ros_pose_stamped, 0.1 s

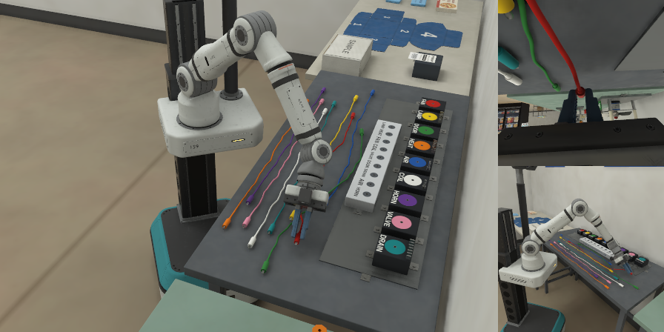R 732 134 54, 65 -42 -64, 54 84 0, 12. Base. Camera 1651 -252 994, -78 21 -59, 26 96 0
pose: {position: {x: 0.7323, y: 0.1339, z: 0.0537}, orientation: {x: 0.252, y: 0.869, z: -0.121, w: 0.409}}
gripper: {position: 0.0125}
base: {forward: 0.0000, left: 0.0000, turn_left: 0.000}

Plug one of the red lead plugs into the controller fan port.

pose: {position: {x: 0.7008, y: 0.1747, z: 0.0816}, orientation: {x: 0.299, y: 0.883, z: -0.117, w: 0.343}}
gripper: {position: 0.0000}
